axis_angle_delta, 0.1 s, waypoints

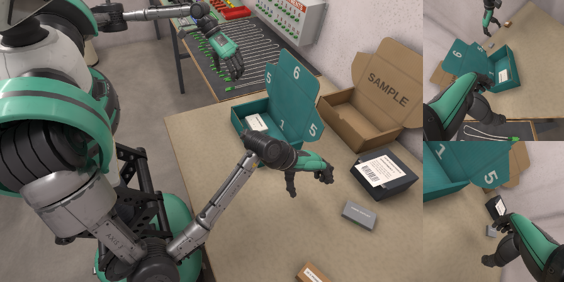R 514 -284 121, 16 -36 -92, 98 18 9, 72, tips 15 3 124, 21 90 125, 4 90 125, -12 91 122, -27 89 109. L 485 195 166, 16 -1 -99, -33 94 -7, 75, tips 15 -2 125, 21 -92 126, 4 -92 126, -13 -92 122, -27 -93 108. Base. Camera 189 -517 693, 20 62 -76, 94 -34 -4

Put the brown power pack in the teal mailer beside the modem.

right position: -1.7 -5.6 -0.3; rotation: 0.52 0.14 0.84 4.2; gripper: 7.2; thumb: 0.0 -0.1 0.0; index: 0.0 0.0 0.0; middle: 0.0 -0.1 0.0; ring: 0.0 0.0 0.0; little: -0.1 0.3 -0.1
left position: 0.0 -0.1 0.0; rotation: 0.99 -0.14 0.05 0.1; gripper: 7.5; thumb: 0.0 0.0 0.0; index: 0.0 0.0 0.0; middle: 0.0 0.0 0.0; ring: 0.0 0.0 0.0; little: 0.0 0.0 0.0
base: 0.0 0.0 0.0
